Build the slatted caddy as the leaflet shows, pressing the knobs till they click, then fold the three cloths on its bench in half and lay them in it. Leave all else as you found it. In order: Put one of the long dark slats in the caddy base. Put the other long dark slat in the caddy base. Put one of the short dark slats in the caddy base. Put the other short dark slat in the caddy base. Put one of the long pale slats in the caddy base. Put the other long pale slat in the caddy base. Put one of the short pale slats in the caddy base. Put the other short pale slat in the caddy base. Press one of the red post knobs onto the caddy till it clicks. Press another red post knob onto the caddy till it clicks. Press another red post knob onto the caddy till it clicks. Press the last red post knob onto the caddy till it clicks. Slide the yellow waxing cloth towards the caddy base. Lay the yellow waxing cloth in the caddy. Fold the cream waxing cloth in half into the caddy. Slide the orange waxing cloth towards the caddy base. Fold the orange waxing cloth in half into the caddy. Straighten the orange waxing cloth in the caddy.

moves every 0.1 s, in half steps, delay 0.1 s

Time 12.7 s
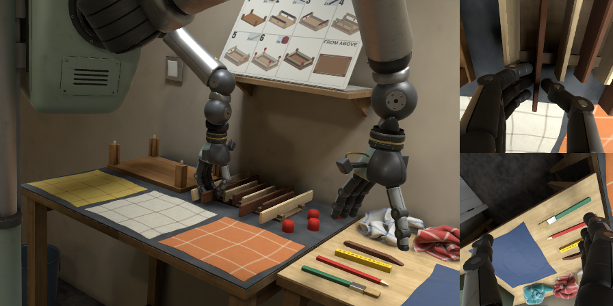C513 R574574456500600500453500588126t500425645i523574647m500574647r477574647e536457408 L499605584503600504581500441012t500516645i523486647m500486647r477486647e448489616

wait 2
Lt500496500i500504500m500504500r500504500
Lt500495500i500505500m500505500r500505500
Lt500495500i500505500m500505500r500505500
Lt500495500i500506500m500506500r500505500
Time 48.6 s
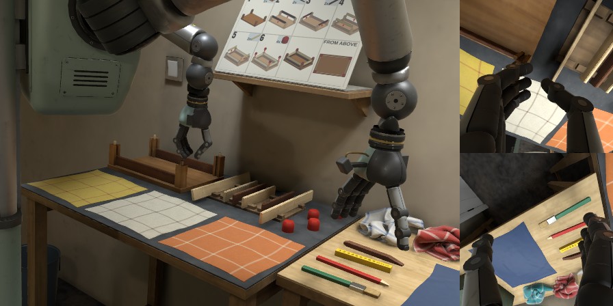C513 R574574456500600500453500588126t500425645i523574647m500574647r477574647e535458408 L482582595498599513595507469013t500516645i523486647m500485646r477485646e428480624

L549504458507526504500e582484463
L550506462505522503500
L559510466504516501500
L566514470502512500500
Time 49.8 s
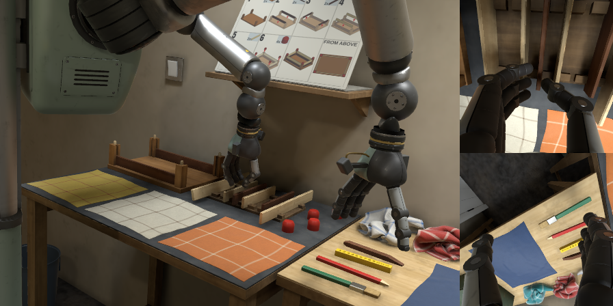C513 R574575456500600500453500588126t500425645i523574647m500574647r477574647e536457408 L519597582499598522580514442013t500516645i523486647m500485646r477485646e468485600

L501514504
hold
L498498500
L498498502
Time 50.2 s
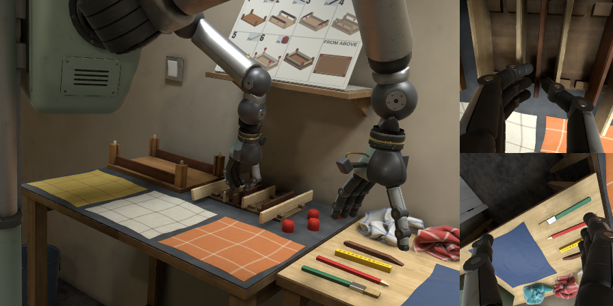C513 R574575456500600500453500588126t500425645i523574647m500574647r477574647e536457408 L519600583499598522580514442013t500516645i523486647m500485646r477485646e469487600

hold
L497504503
L497508503500502500500
L497510503
L497508503498500500500
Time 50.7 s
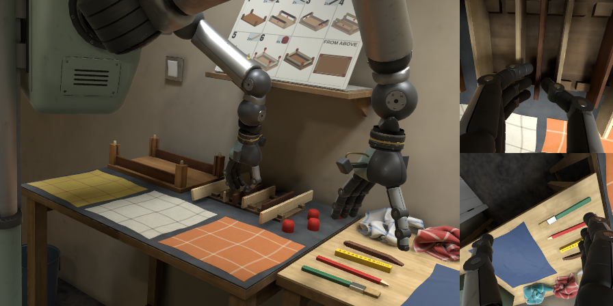C513 R574575456500600500453500588126t500425645i523574647m500574647r477574647e536457408 L520601583499598522580514441013t500516645i523486647m500485646r477485646e469488600

L498508502498500500500
L498510502
L498510502
L498510502
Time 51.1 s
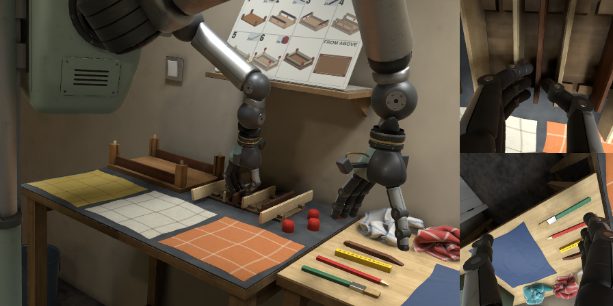C513 R574575456500600500453500588126t500425645i523574647m500574647r477574647e536457408 L520604584499598521580514441013t500516645i523486647m500485646r477485646e469490600

L498510500
L496508499
hold
L498500502
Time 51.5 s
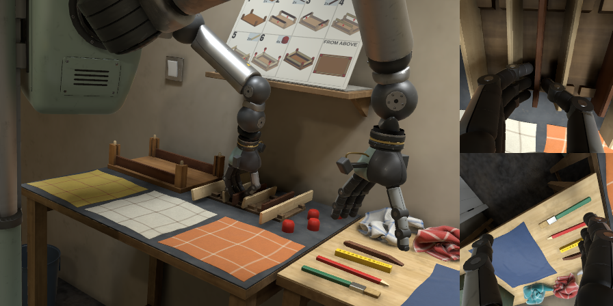C513 R574575456500600500453500588126t500425645i523574647m500574647r477574647e536457408 L519605583499598521580514441013t500516645i523486647m500485646r477485646e469491599

hold
hold
hold
hold
L495500503
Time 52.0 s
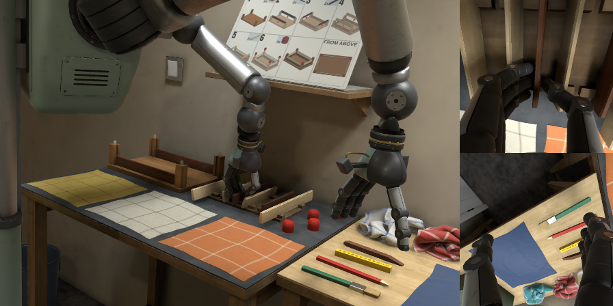C513 R574575456500600500453500588126t500425645i523574647m500574647r477574647e536457408 L520606583499598521580514441013t500516645i523486647m500485646r477485646e469491599

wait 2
L498498502
Lt500498499i500501500
Lt500495499i500504500m500504500r500503500
Lt500494499i500505500r500504500
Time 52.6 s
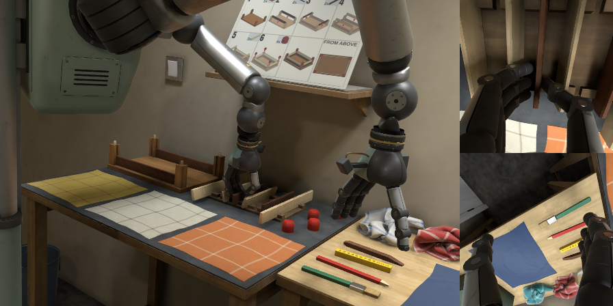C513 R574575456500600500453500588126t500425645i523574647m500574647r477574647e536457408 L519606584499598521580514441012t500515645i523486647m500485646r477486646e469491599

Lt500495500i500505500m500504500
Lt500501500i500501500m500505500r500504500
Lt500501500m500505500r500504500
Lm500501500r500504500
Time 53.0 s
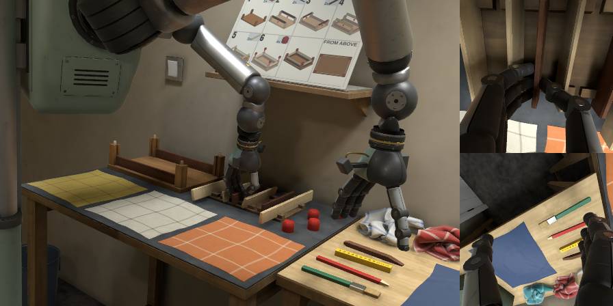C513 R574575456500600500453500588126t500425645i523574647m500574647r477574647e536457408 L519606584499598521580513441006t500513645i523489647m500490647r477490646e469491599

Lm500499500r500505500
Lt500497499i500502499m500502499r500501500
Lt500489496i500506498m500506498r500504498
Lt500482491i500510496m500510496r500508496
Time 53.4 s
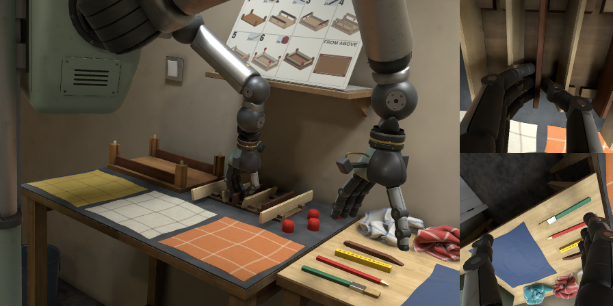C513 R574575456500600500453500588126t500425645i523574647m500574647r477574647e536457408 L519606584499598521580514441006t500514645i523490647m500490647r477492647e469491600

Lt500479489i500511495m500512495r500510495
hold
Lr500510495
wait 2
L496484499
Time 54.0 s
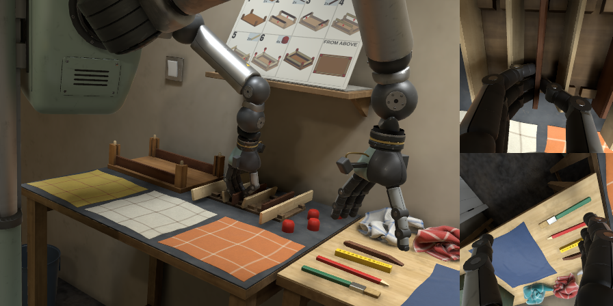C513 R574575456500600500453500588126t500425645i523574647m500574647r477574647e536457408 L519606584499598521580513441002t500512644i523491646m500492646r477492646e469491600

L493466494
L488450489
L485442486
L480444489
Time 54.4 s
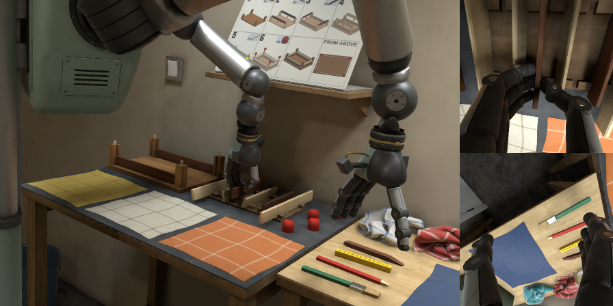C513 R574575456500600500453500588126t500425645i523574647m500574647r477574647e536457408 L518598582499598521580513441002t500512644i523491646m500492646r477492646e467485601

L475450494
L464458506
L451462518
L438466527
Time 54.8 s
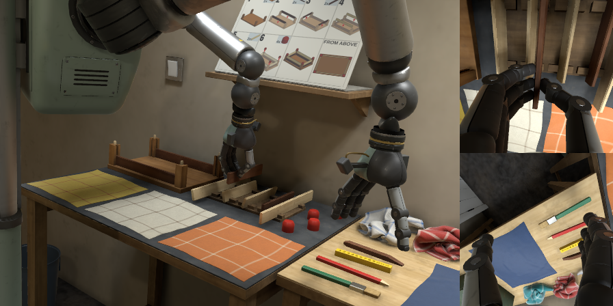C513 R574575456500600500453500588126t500425645i523574647m500574647r477574647e536457408 L512587582500598521580513441002t500512644i523491646m500492646r477492646e461479607

L431470532
L432476536
L438484537
L444490539
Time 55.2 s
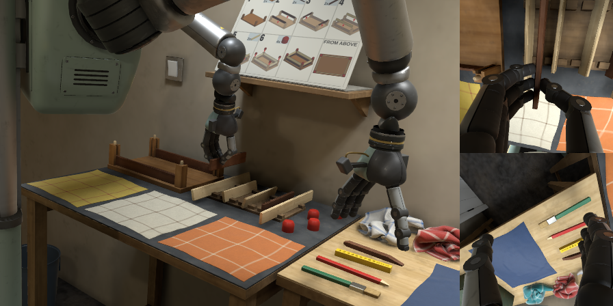C513 R573574456500600500453500588126t500425645i523574647m500574647r477574647e536457408 L498581589500598521580513441002t500512644i523491646m500492646r477492646e447475616

L448494537
L450494538
L450494540
L449496542
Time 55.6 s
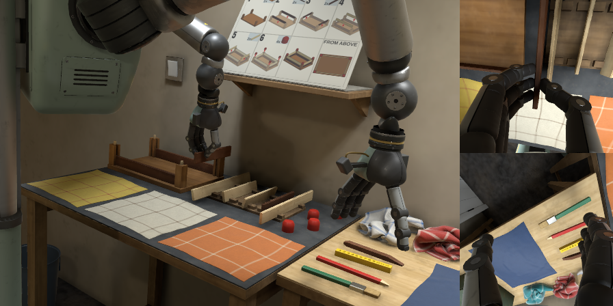C513 R574575456500600500453500588126t500425645i523574647m500574647r477574647e536457408 L487580598499598521580513441002t500512644i523491646m500492646r477492646e434475622

L449496542
L449496544
L451496544e440500513
L451496544
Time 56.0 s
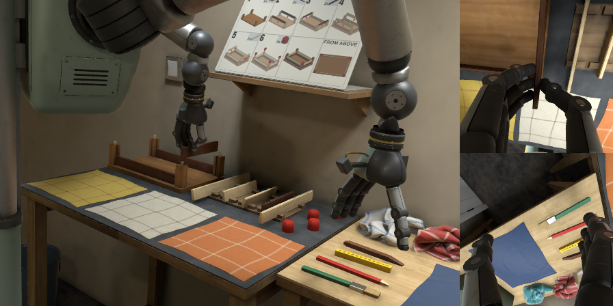C513 R573574456500600500453500588126t500425645i523574647m500574647r477574647e536457408 L476580608499598521580513441002t500512644i523491646m500492646r477492646e419476626

L449496546
L449498546502502500500
L451498544
L449498544
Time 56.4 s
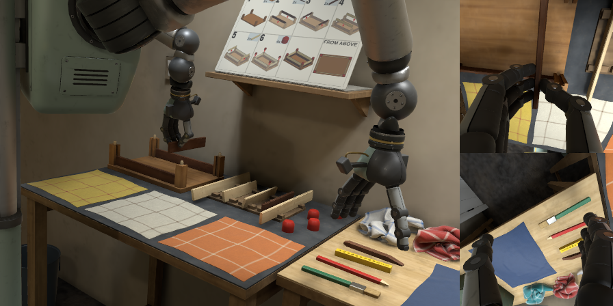C513 R573574456500600500453500588126t500425645i523574647m500574647r477574647e536457408 L467579617500598522579514441002t500512644i523491646m500492646r477492646e407478628

L449498542
L449498542
L450498540
L450498540
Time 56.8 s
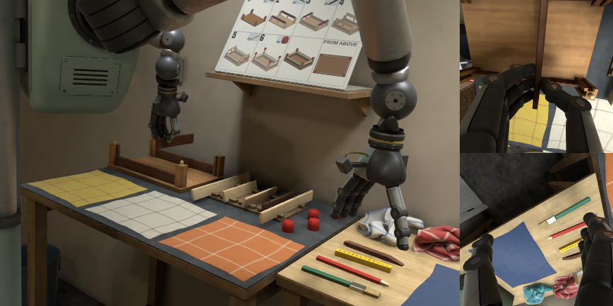C513 R573574457500600500453500588126t500425645i523574647m500574647r477574647e536457408 L455579628499598522579514440002t500512644i523491646m500492646r477492646e387483627

L449498542
L449500542500500500500
L449500542
L450498540
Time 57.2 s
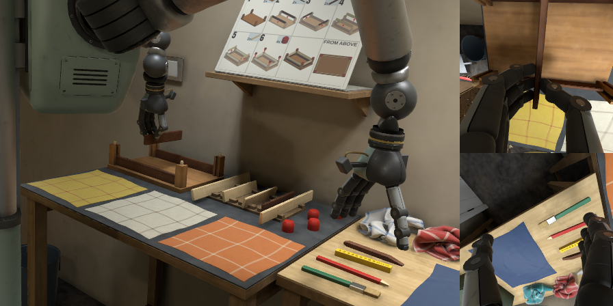C513 R573574457500600500453500588126t500425645i523574647m500574647r477574647e536457408 L445579636499598522579514440002t500512644i523491646m500492646r477492646e376488624

L449498542
L450500540t500481491i500510496m500512495r500511495
L448500539e461510483
L448500537e465504482
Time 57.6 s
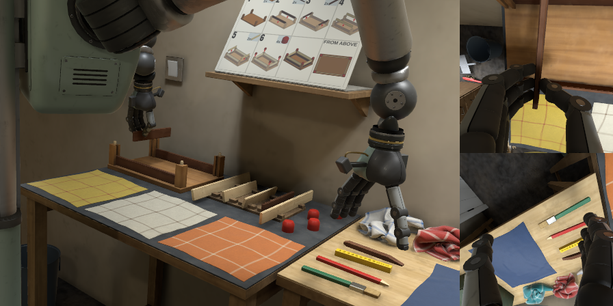C513 R573574457500600500453500588126t500425645i523574647m500574647r477574647e536457409 L433579647499598522579514440002t500512644i523491646m500492646r477492646e363493618

L449502536e469500483
L456502533
L458504530
L468506522
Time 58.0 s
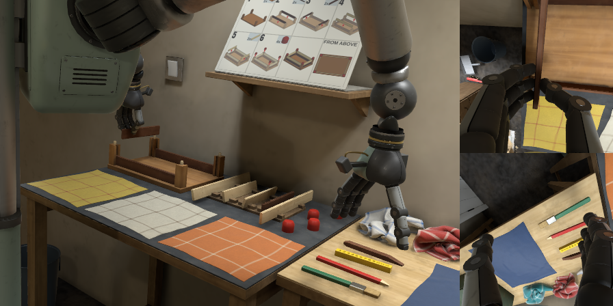C513 R573574457500600500453500588126t500425645i523574647m500574647r477574647e536457409 L422580655499598522579514440002t500512644i523491646m500492646r477492646e356494614

L477508513e493494496
L488504506e498492500
hold
hold
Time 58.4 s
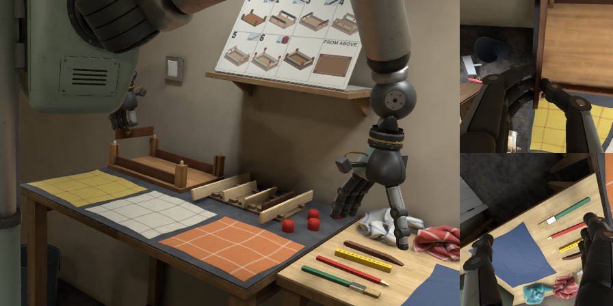C513 R573574457500600500453500588126t500425645i523574647m500574647r477574647e536457409 L418582658499598522579514440002t500512644i523491646m500492646r477492646e355493613

hold
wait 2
L501498496
L501498494
hold
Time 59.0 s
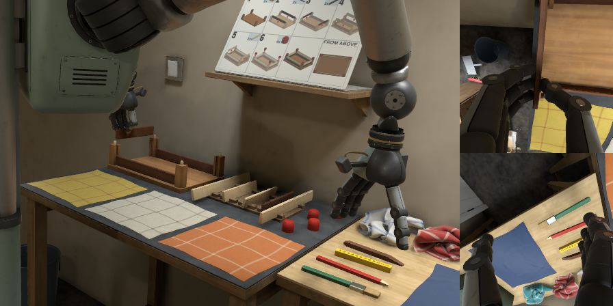C513 R573574457500600500453500588126t500425645i523574647m500574647r477574647e536457409 L418582658499598522579514441002t500512644i523491646m500492646r477492646e355493613

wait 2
L498500500
L500502502500500498500
L501504504501500496500
L499504504
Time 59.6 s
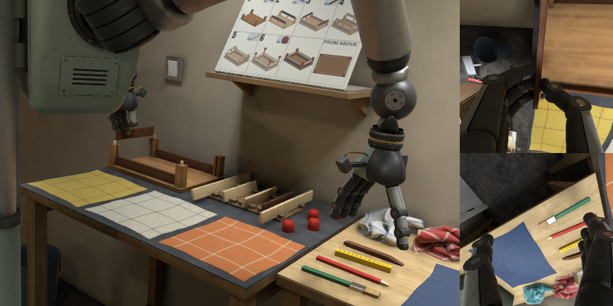C513 R573574457500600500453500588126t500425645i523574647m500574647r477574647e536457409 L418582658500598522579514440002t500512644i523491646m500492646r477492646e354493613

L498506502500500498500
L500506500
L500506498
L498506498
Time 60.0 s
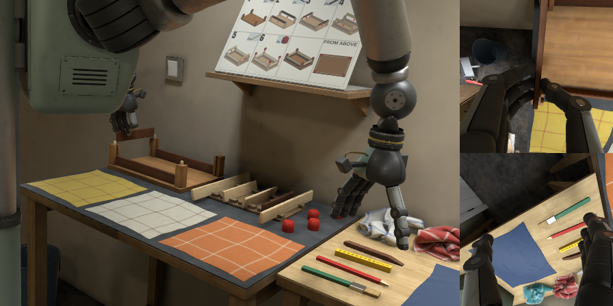C513 R573574457500600500453500588126t500425645i523574647m500574647r477574647e536457409 L419584659501597522579513441002t500512644i523491646m500492646r477492646e354493613

L498506498
L498506498
L498506498
L498506498
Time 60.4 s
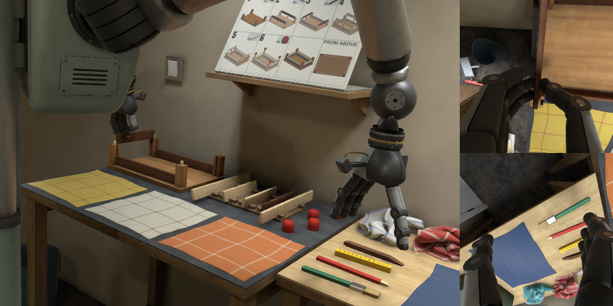C513 R573574457500600500453500588126t500425645i523574647m500574647r477574647e536457409 L418586659501597522579513441002t500512644i523491646m500492646r477492646e355493613

L500506498
L500508498
L498508498
L498508498
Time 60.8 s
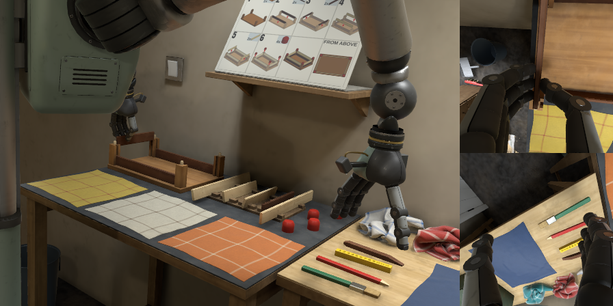C513 R573574457500600500453500588126t500425645i523574647m500574647r477574647e536457409 L419588659501597522579513441002t500512644i523491646m500492646r477492646e355493613

L498508498
L498508498
L498510498
L498510498
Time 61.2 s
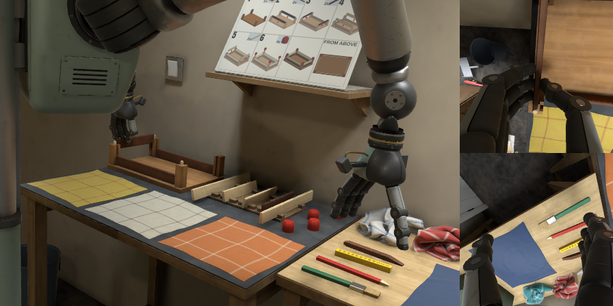C513 R573574457500600500453500588126t500425645i523574647m500574647r477574647e536457409 L418590659501597522579513441002t500512644i523491646m500492646r477492646e356493614

L500508498
L498508498
L498508498
L498508498
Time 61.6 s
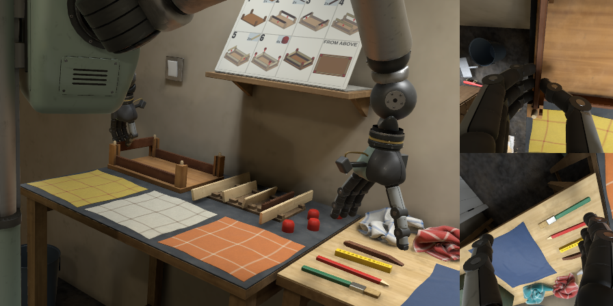C513 R573574457500600500453500588126t500425645i523574647m500574647r477574647e536457409 L418593659501597522579513441002t500512644i523491646m500492646r477492646e357493614

L498508498
L498510498
L500510498
L500508498
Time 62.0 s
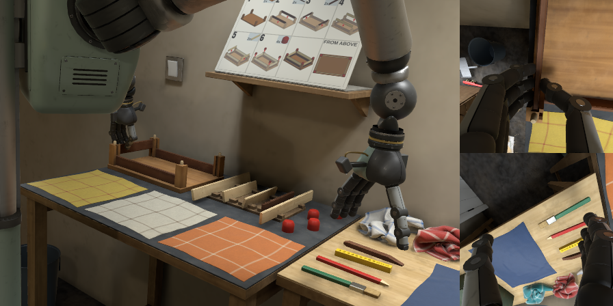C513 R573574457500600500453500588126t500425645i523574647m500574647r477574647e536457409 L418596659501597522579513441002t500512644i523491646m500492646r477492646e357493615

L498508498
L498508498
L498508498
L498508498
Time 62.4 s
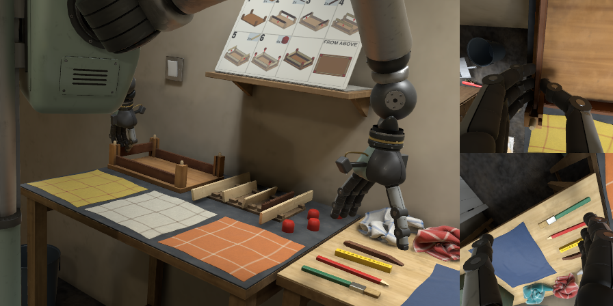C513 R573574457500600500453500588126t500425645i523574647m500574647r477574647e536457409 L419598659501597522579513441002t500512644i523491646m500492646r477492646e358493615

L498510498
L500510498
L500508498
L498508498t500482492m500513494
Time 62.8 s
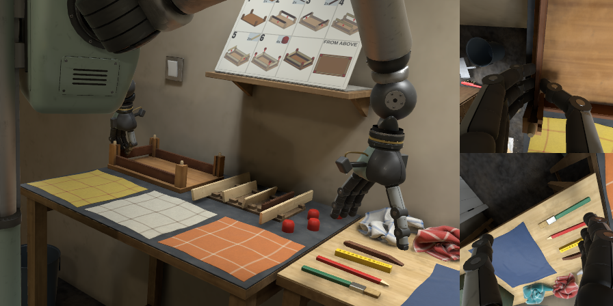C513 R573574457500600500453500588126t500425645i523574647m500574647r477574647e536457409 L419601659501597522579513440002t500512644i523491646m500492646r477492646e359493616

L498508500
L498508500
L498506498
hold
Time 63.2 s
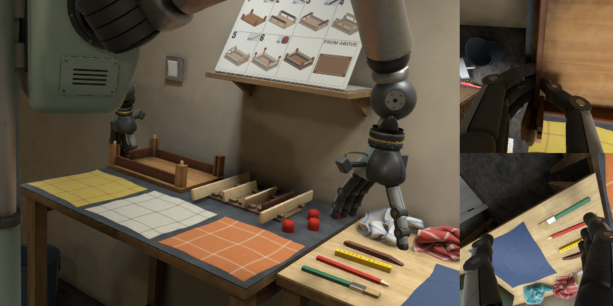C513 R573574457500600500453500588126t500425645i523574647m500574647r477574647e536457409 L418603659501597522579513440002t500512645i523491646m500492646r477493646e360493617

hold
hold
Lt500490496i500505498m500506497r500505498
Lt500499500i500501500m500501500r500501500
Lt500501500i500499500m500499500r500499500
